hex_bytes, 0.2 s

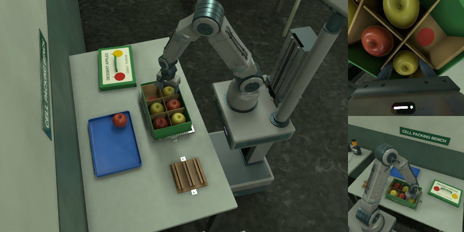R -24 1151 921, 0 100 0, -88 0 47, 73. Base. Camera 1205, 0 83 55, 100 0 0

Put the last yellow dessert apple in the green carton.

800800800800800800566800800800
